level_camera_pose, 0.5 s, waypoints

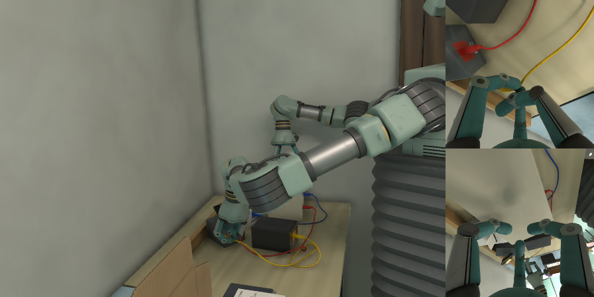R 201 441 1409, -5 97 -24, 30 -21 -93, 29, tips 0 -23 133, 19 11 133, -19 11 133. L -15 554 1066, -12 98 13, 73 17 -66, 15, tips 0 -28 101, 8 -3 131, -9 -3 132. Base. Camera 625, -2 24 97, 100 8 0
R550610602495597476530479407029t500500500i500500500m500500500 L496638516488598513573517434015t500500500i500500500m500500500 B500500500

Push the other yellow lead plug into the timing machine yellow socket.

L533628515487598516584519449000t500501500i493501495m505501497
